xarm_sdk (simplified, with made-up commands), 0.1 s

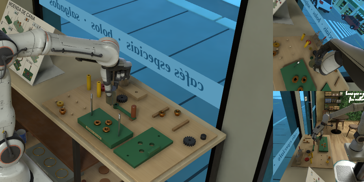R 581 56 164, 2 0 -100, 82 57 2, 34, tips 21 39 177, 34 93 178, 9 94 178, -15 61 80, -31 60 72. Base. Camera -379 -1063 1176, 58 58 -57, 73 -68 5
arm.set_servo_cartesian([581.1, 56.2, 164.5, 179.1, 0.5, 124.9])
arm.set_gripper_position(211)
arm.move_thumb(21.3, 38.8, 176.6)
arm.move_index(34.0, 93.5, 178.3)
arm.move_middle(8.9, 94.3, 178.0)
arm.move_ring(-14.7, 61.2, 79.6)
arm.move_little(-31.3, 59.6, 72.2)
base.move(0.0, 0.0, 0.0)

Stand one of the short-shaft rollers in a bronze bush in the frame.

arm.set_servo_cartesian([531.0, 43.9, 167.8, 180.0, 0.1, 125.1])
arm.set_gripper_position(120)
arm.move_thumb(24.4, 67.3, 167.6)
arm.move_index(31.7, 76.5, 173.4)
arm.move_middle(8.0, 80.5, 172.0)
arm.move_ring(-14.6, 61.0, 79.6)
arm.move_little(-30.6, 59.5, 72.2)
base.move(0.0, -0.1, 0.0)
